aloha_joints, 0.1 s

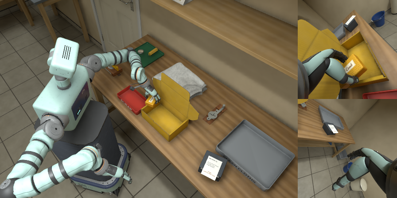R joints 49 104 -23 125 -117 81 -156, 445 -339 285, 0 0 -100, 100 0 0, 81, tips 13 -10 103, 18 89 104, 3 90 105. L joints 42 63 -28 132 84 -103 83, 445 205 148, -4 -1 -100, -98 22 3, 51, tips 13 -6 105, 18 -70 105, 3 -71 105. Torso joints 227. Base. Camera 702 -630 1269, -19 59 -78, 96 26 -4
[0.741, 1.105, -0.484, 2.310, 1.468, -1.795, 1.448, 0.64, 0.013, -0.006, 0.105, 0.018, -0.070, 0.105, 0.003, -0.071, 0.105, 0.854, 1.818, -0.402, 2.182, -2.048, 1.406, -2.728, 1.00, 0.013, -0.010, 0.103, 0.018, 0.089, 0.104, 0.003, 0.090, 0.105, 0.227, 0.000, 0.000, 0.000]

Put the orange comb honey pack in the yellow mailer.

[0.862, 1.023, -0.615, 2.226, 1.401, -1.966, 1.764, 0.46, 0.013, -0.019, 0.104, 0.018, -0.062, 0.104, 0.003, -0.067, 0.105, 0.853, 1.818, -0.402, 2.181, -2.046, 1.404, -2.727, 1.00, 0.013, -0.010, 0.103, 0.018, 0.089, 0.104, 0.003, 0.090, 0.105, 0.227, 0.000, 0.000, 0.000]
